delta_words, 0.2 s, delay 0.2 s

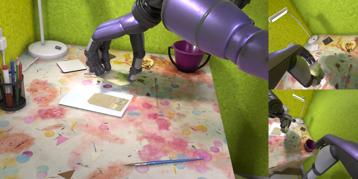R 412 330 1084, -5 100 -6, -64 2 77, 168, tips 26 -19 216, 37 182 218, 7 183 219, -22 184 213, -49 181 180. L -18 508 1025, -1 100 3, 85 2 -53, 81, tips 27 -28 217, 36 -133 219, 7 -137 220, -22 -129 213, -48 -133 191. Camera 591, 4 49 87, 100 -7 0

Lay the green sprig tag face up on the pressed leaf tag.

R right 0 tipaway 0 L right 55 down 19 away 72 ccw 11 close 15t500496500i500500499m500503499r500500500l500500500
